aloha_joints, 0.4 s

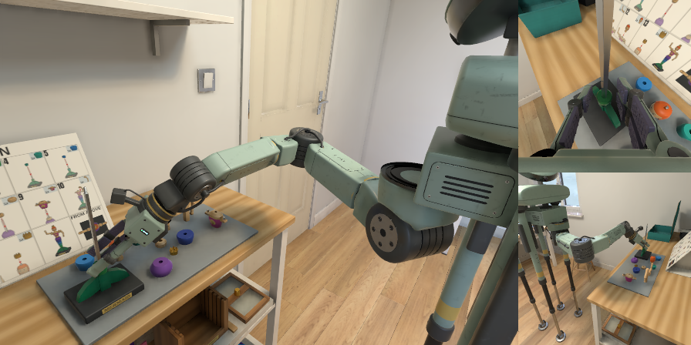R joints 38 97 -85 122 -115 51 46, 724 305 97, 49 58 -65, 76 -65 0, 40. Torso joints 606. Base. Camera 214 548 498, 48 -79 -39, -84 -54 5
[0.662, 1.686, -1.492, 2.121, -2.015, 0.891, 0.804, 0.33, 0.606, 0.000, 0.000, 0.000]

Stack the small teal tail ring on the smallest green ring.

[0.757, 1.694, -1.465, 2.175, -1.945, 0.874, 0.734, 0.39, 0.606, 0.000, 0.000, 0.000]
